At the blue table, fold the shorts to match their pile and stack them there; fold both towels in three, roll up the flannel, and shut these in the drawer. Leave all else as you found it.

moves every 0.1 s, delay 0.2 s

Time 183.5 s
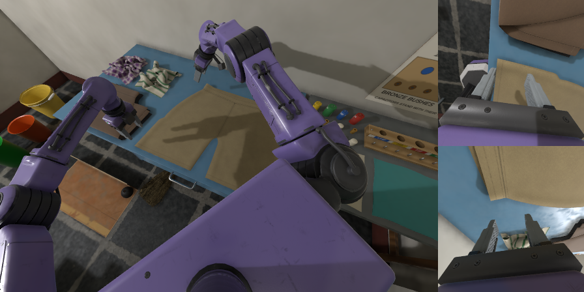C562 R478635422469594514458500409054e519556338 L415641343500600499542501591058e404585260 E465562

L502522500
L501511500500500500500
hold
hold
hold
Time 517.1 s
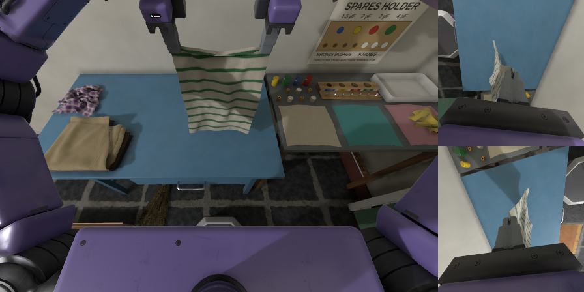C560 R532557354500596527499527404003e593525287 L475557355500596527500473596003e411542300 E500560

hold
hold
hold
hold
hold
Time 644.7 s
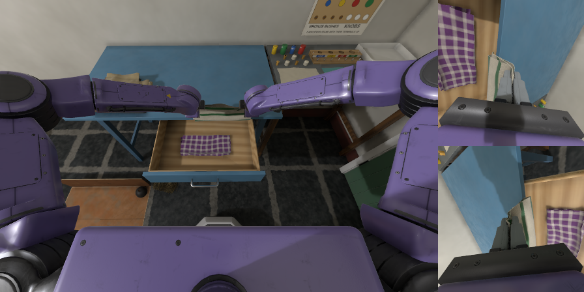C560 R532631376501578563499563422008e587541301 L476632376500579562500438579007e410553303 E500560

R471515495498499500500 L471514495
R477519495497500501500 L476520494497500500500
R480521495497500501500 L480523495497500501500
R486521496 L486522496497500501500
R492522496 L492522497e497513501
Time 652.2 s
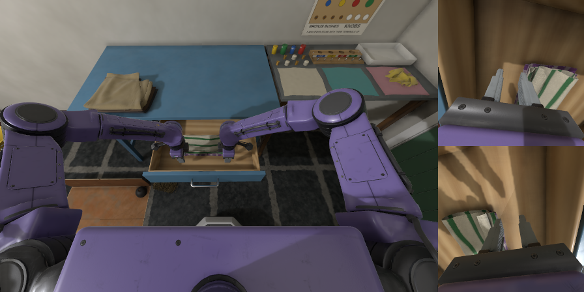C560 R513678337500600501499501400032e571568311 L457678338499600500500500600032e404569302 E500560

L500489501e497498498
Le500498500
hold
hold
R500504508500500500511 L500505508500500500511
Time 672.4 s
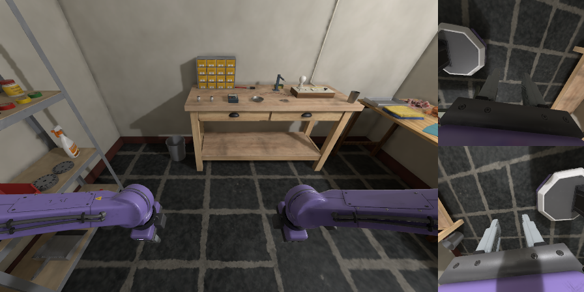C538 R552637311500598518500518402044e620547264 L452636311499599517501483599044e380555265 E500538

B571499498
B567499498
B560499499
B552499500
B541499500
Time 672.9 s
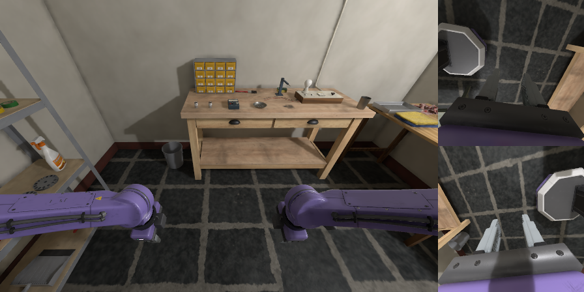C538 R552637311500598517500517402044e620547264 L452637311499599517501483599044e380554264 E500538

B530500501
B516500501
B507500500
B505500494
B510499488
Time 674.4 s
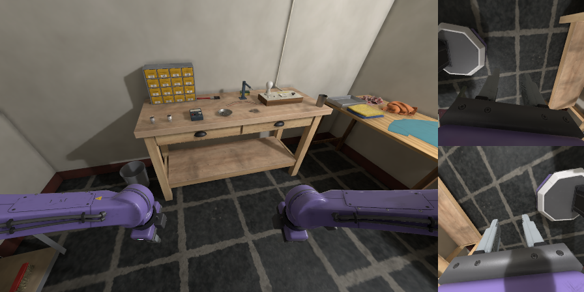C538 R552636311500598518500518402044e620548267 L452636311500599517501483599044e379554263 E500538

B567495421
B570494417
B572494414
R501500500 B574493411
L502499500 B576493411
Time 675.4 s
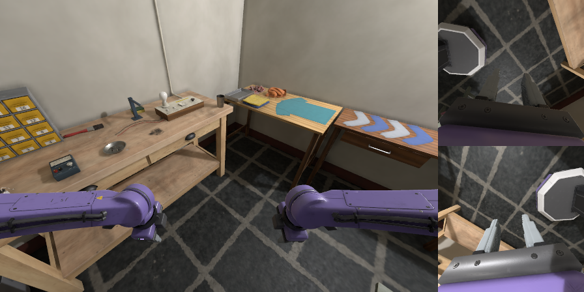C538 R552636311500598518500518402044e620548267 L452636311500599517501483599044e380554260 E500538

B573493413
B571494416
B568494420
B566494424
B562495428
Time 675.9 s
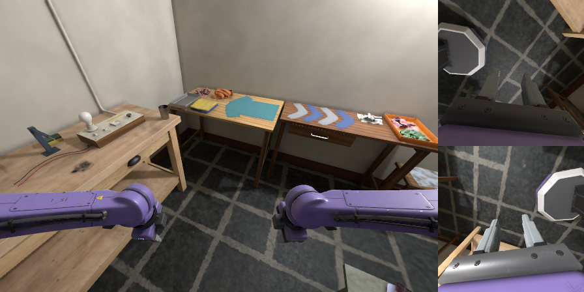C538 R552637311500598517500517402044e620548267 L452637311500599517501483599044e380554261 E500538

B558496435
B553496440
B549497445
B544497451
B538498459
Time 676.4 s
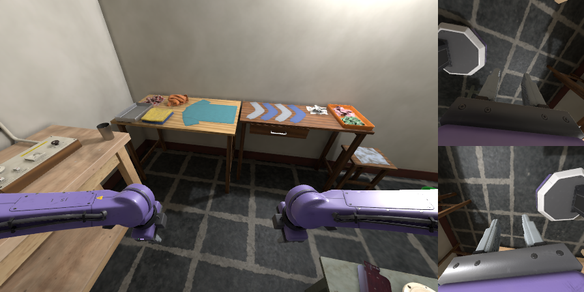C538 R552637311500598517500517402044e620548267 L452637311500599517501483599044e380554263 E500538

L499500499 B533498465
B527499474
R499499499 L499499498 B521499480
L499499498 B514499488
B508499492
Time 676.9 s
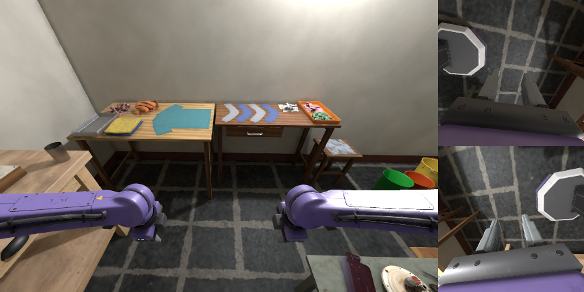C538 R552637311500598517500517402044e620548266 L452637311499599517501483599044e380554266 E500538

B505499497
B508499498
B518499499
R500501502 B530499501
B542500506
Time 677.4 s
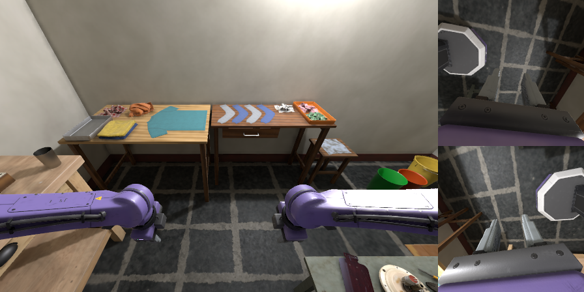C538 R552636311500598518500518402044e620548268 L452636312500599517501483599044e380555268 E500538

B551500509
B559501510
B565501509
B571502509
B574502506
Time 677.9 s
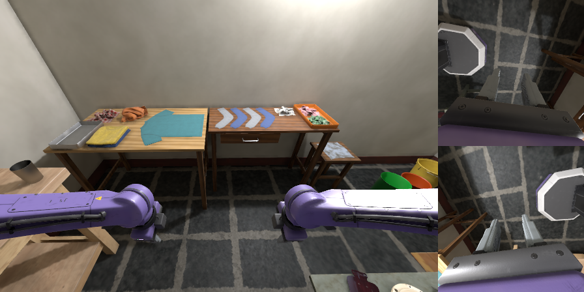C538 R552636311500598518500518402044e621547264 L452636311499599517501483599044e381554266 E500538

B575502506
B573502503
B570502502
B565502501
B558502500
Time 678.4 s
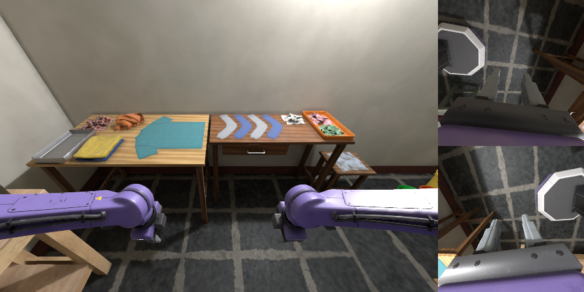C538 R552637311500598517500517402044e620547263 L452636311499599517501483599044e380554264 E500538

B550502499
B541502498
B530501497
B518501496
hold
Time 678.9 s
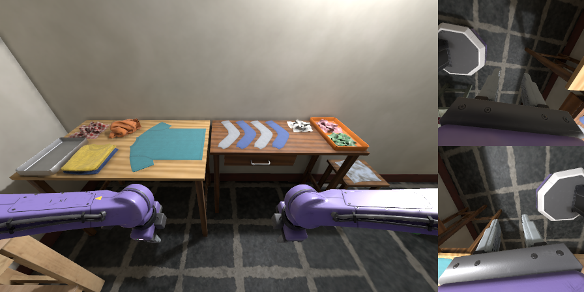C538 R552637311500599517500517401044e620547265 L452637311499599516501484599044e380554266 E500538

hold
hold
hold
hold
hold
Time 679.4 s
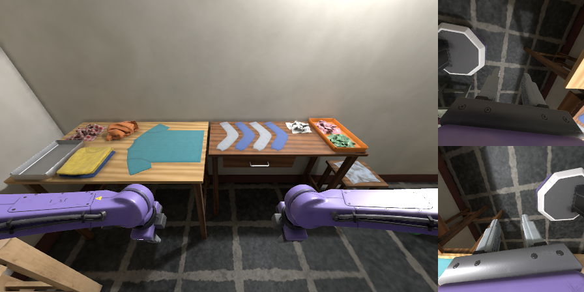C538 R552636311500598518500518402044e620547268 L452636311499599517501483599044e380555269 E500538

hold
hold
hold
hold
B500500500
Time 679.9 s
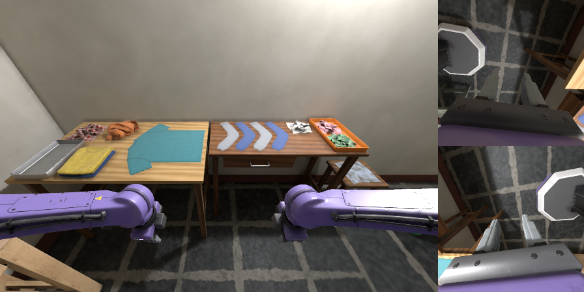C538 R552637311500598518500518402044e620547268 L452636311499599517501483599044e380554268 E500538

B506500500
B519500500
B532500499
B535500495
B525500494
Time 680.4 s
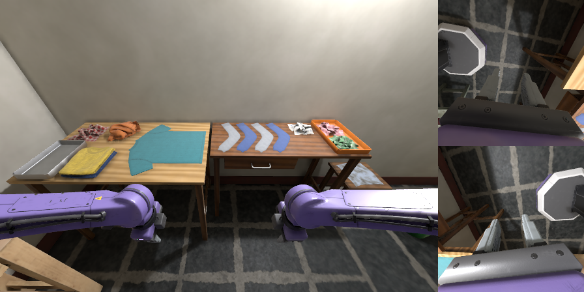C538 R552636312500598518500518402044e620548268 L452636312499598518501482598044e380555269 E500538

B512500493
B506500491
B509499487
B516499481
B523499472
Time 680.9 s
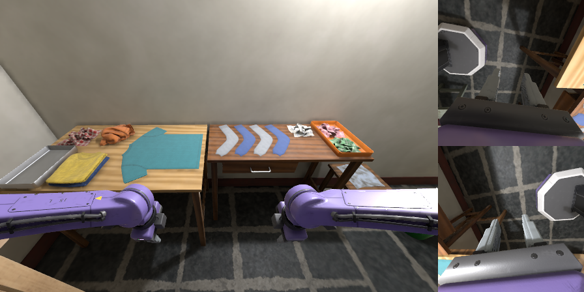C538 R552636312500598518500518402044e620547269 L452636312499599517501483599044e380555269 E500538

R501503506 B530499464
B536498455
L502499499 B541498448
B546497442
R501501501 B551496437
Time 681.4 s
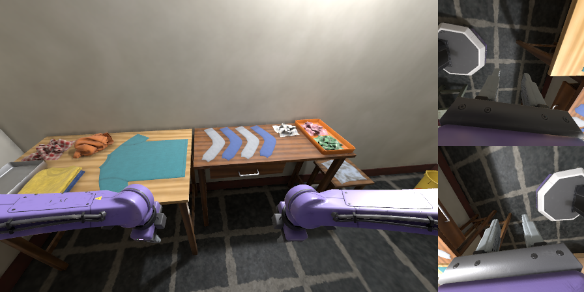C538 R552636311500598518500518402044e620547268 L452636311500599517501483599044e380554264 E500538

B555496431
B559495429
B563495425
B567494420
B570494418
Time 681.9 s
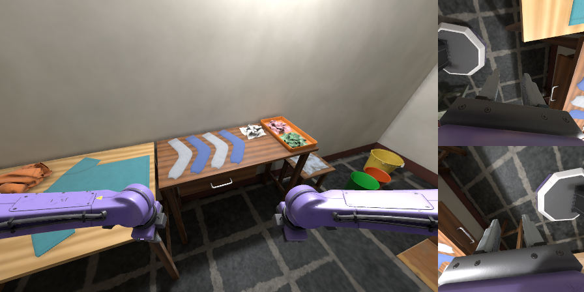C538 R552637311500598518500518402044e620548268 L452637311500599517501483599044e380554262 E500538

R501500501 L501500501 B573494414
B574493413
B576493410
B576493409
B577493411
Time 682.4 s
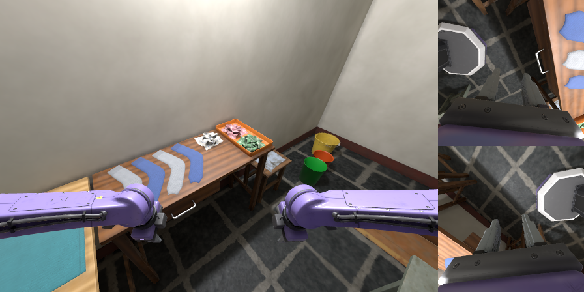C538 R552636311500598518500518402044e620547267 L452637311500599517501483599044e380554260 E500538

B577493409
B577493409
B575493411
B574493412
B572493416
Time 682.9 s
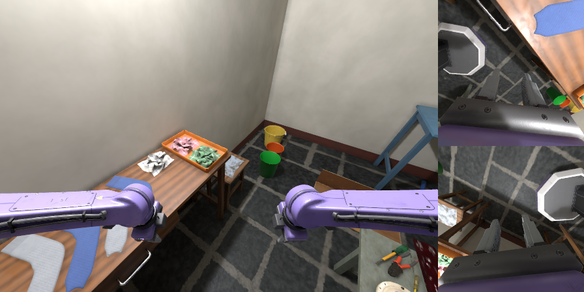C538 R552636311500598518500518402044e620548267 L452636311500599517501483599044e380554260 E500538

B570494418
B566494422
B563495427
B559495431
B555496438
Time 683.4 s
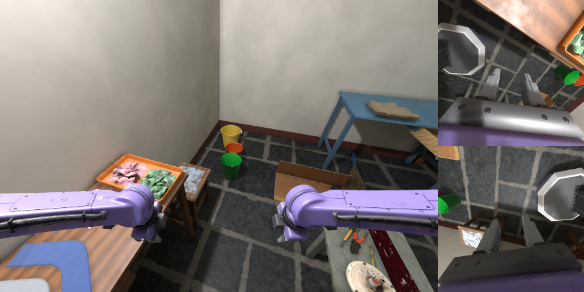C538 R552636311500598517500517402044e620548267 L452637311500599517501483599044e380554261 E500538

R500500499 B550496443
B545497450
B540497456
B535498464
B529498471
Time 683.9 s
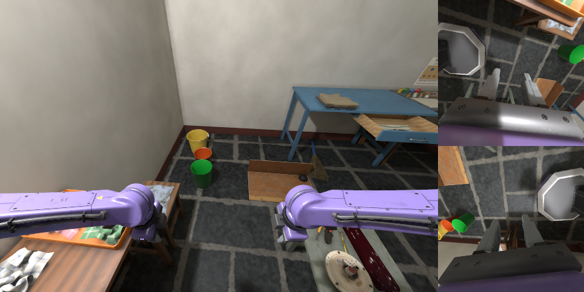C538 R552637311500598517500517402044e621547267 L452636311499599517501483599044e381554268 E500538

B523499479
R499499499 L499499498 B517499485
R498499499 L498499498 B511499492
hold
B504499499
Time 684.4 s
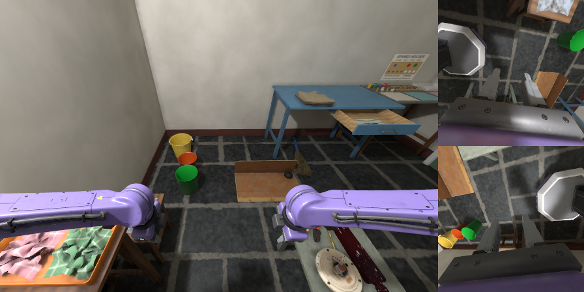C538 R552637311500598517500517402044e620547267 L452636311499599517501483599044e380554267 E500538

R500499499 B508499498
B516499498
L501501502 B523499502
B530499506
B537500509
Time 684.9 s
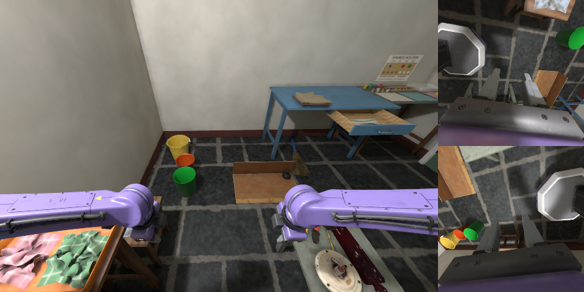C538 R552636312500598518500518402044e620547268 L452636312499599517501483599044e380555268 E500538

B543500511
B549501511
B554501510
B560501510
B565502507
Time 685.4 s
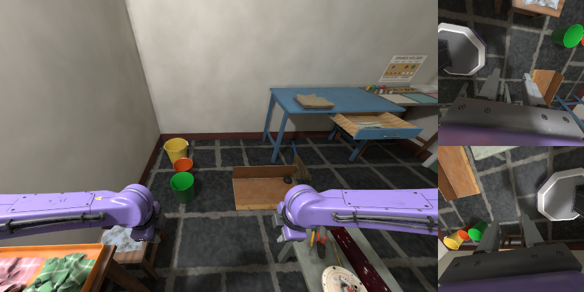C538 R552636311500598518500518402044e621547265 L452636311499599517501483599044e380554266 E500538

B569502507
B572502506
B575502503
B578502502
B579502501
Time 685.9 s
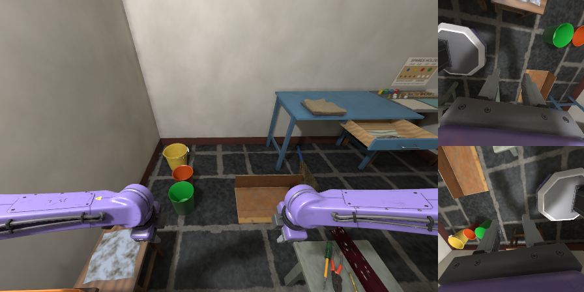C538 R552636311500598518500518402044e620547264 L452636311500599517501483599044e380554265 E500538

B580502500
B580502499
B581501498
B579501497
B578501497
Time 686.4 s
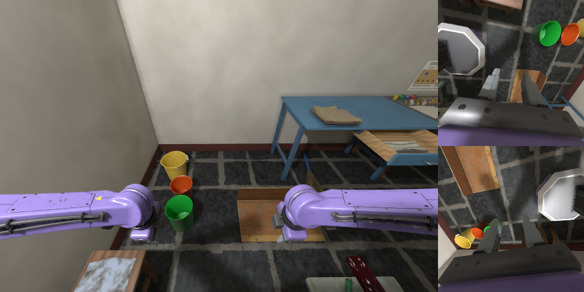C538 R552637311500598518500518402044e620547268 L452636311499599517501483599044e380554268 E500538

B575501498
B573501497
B569501498
B565500498
B560500498
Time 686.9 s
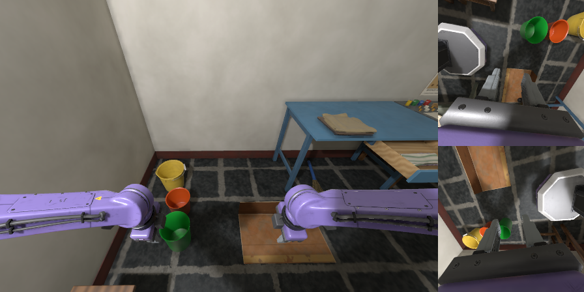C538 R552637311500598517500517402044e620547264 L452636311499599517501483599044e380554264 E500538

B554500498
B549501500
B543500500
B537500499
B530500498
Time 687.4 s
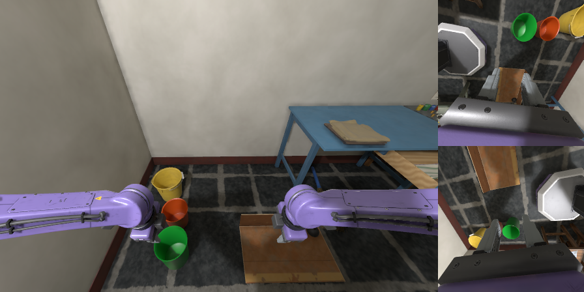C538 R552637311500598517500517402044e620547265 L452636311499599517501483599044e380554266 E500538

B523500500
B516500500
B509500500
B503500502
B500500508
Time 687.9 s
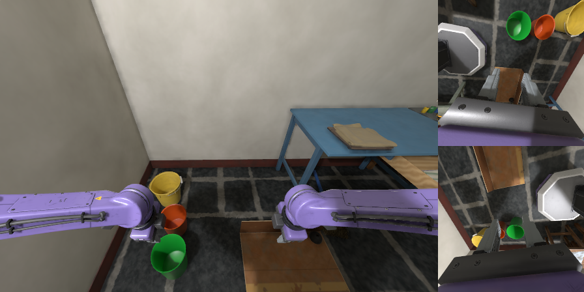C538 R552637311500598517500517402044e620547267 L452636311499599517501483599044e380554267 E500538

B500500516
B500500524
R499500501 B500500531
B500500537
R499500500 B500500544
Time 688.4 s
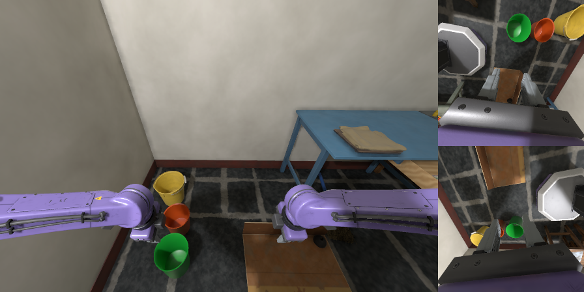C538 R552637311500598518500518402044e621547267 L452636311499599517501483599044e381554269 E500538

L499500499 B500500550
B500500557
B500500563
B500500568
B500500573
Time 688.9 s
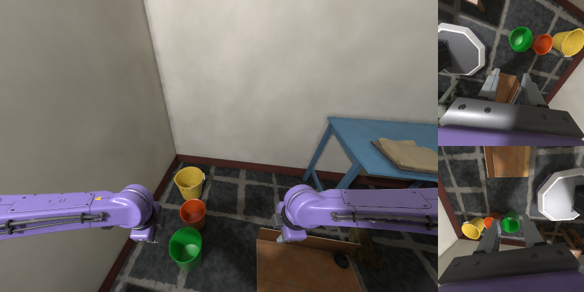C538 R552637311500598518500518402044e621547265 L451636311499599517501483599044e381555271 E500538

B500500578
R499500500 B500500582
B500500585
B500500588
B499500590
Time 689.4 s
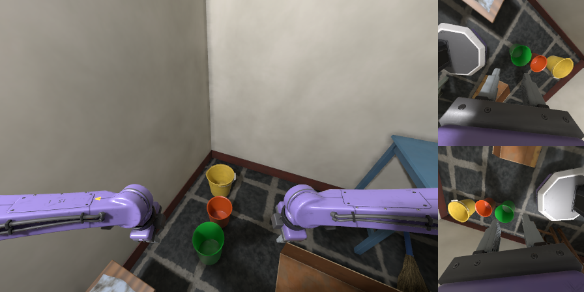C538 R551637311500598518500518402044e621547264 L451636311499599517501483599044e382555271 E500538

B500501592
B500501593
L499500499 B500501594
L499500500 B499501593
B500501592
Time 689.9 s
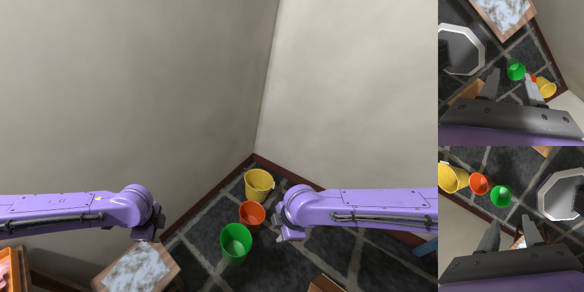C538 R551637311500598518500518402044e621547264 L451636311500599517501483599044e382555272 E500538

R500499499 B500501591
B500501589
B499501586
B499501582
B499501578
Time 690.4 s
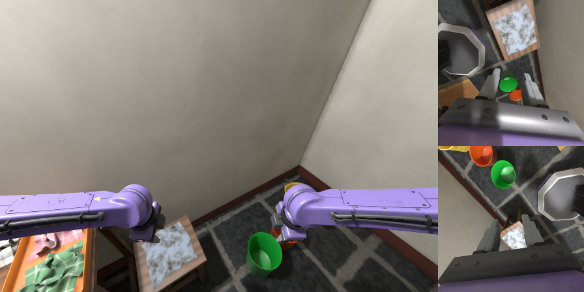C538 R551637311500598517500517402044e621547264 L451636311500599517501483599044e381555271 E500538

B500501574
L501500500 B500501568
B500501562
B499501556
B499501551
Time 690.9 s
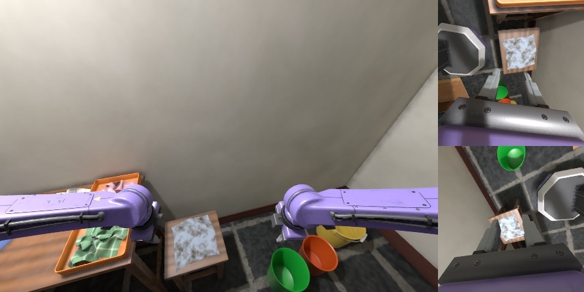C538 R551637311500598518500518402044e621547266 L451636311500599517501483599044e381555270 E500538

R501500499 B499501545
B500501538
L501500501 B500501530
B500501522
R501500500 B499501514
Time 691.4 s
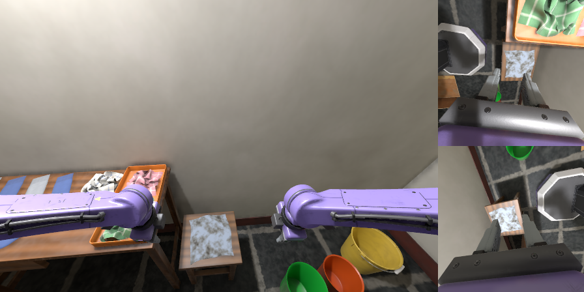C538 R552637311500598518500518402044e621547267 L452636311500599517501483599044e381555269 E500538

B499501507
R501499499
hold
hold
hold
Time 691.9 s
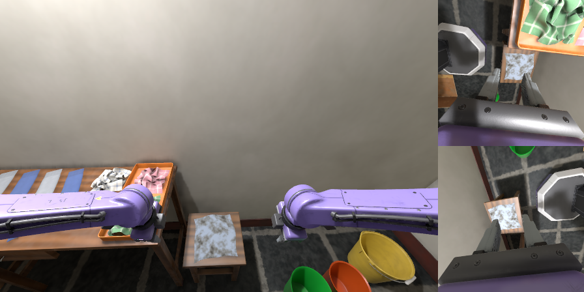C538 R552636311500598518500518402044e620547268 L452636311500599517501483599044e380554268 E500538

B500500500 E500506
E500526
E500556
E500582
E500590
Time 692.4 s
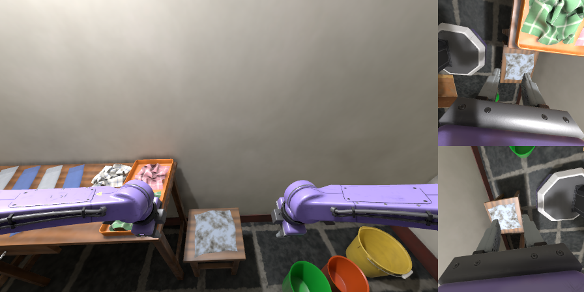C541 R552636312500598518500518402044e620546268 L452636312499599517501483599044e380554269 E500540

E500574
hold
hold
hold
hold
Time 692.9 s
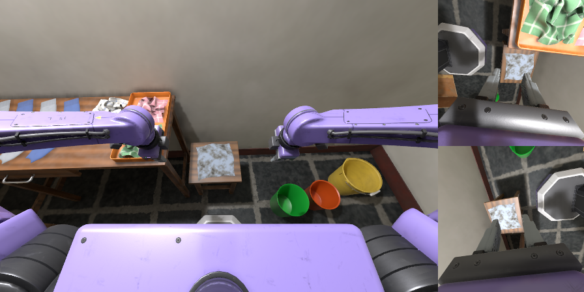C561 R552629316500598518500518402044e620540272 L452629317500599517501483599044e380547274 E500561

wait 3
E494498
E475494
E447488
E413480
E382473
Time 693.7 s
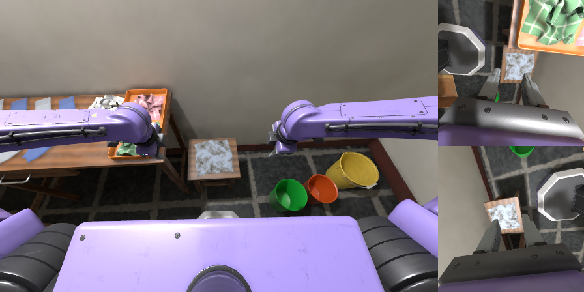C561 R549629318499598518504518402044e619540277 L449629315499599517497483599044e379547269 E498561

E356466
E339462
E330460
E332461
E343464
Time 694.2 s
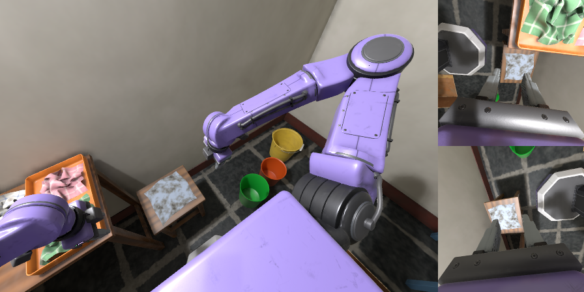C553 R490631328489598514561518423044e571542336 L411631265489599513439483578044e382549187 E461553

E364469
E392475
E427483
hold
hold
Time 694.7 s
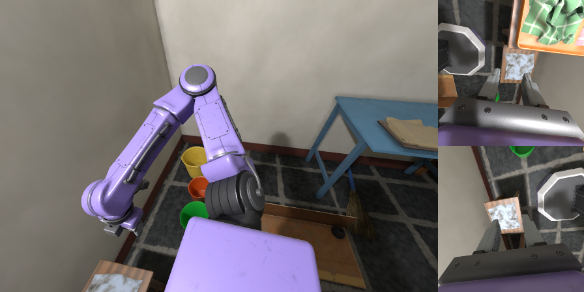C543 R429635293483598503597518484044e484545353 L412635195483599502403483517044e443553117 E420543

hold
hold
hold
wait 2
R496516494
R492533488500500501500
